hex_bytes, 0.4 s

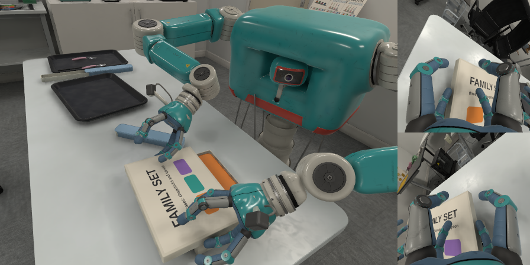R -93 357 442, -58 53 -62, 35 85 40, 73, tips 0 -44 123, 44 0 123, 0 43 124, -43 0 123. L 20 360 234, -84 53 -12, -52 -85 -9, 73, tips 0 43 123, 44 0 123, 0 -43 123, -44 0 123. Base. Camera 455, 3 57 82, 100 -6 0

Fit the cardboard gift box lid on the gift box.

70E9446567657FE81370280080080080080080080080080080080080075267D6558727C679F70D800800800800800800800800800800800800800800800
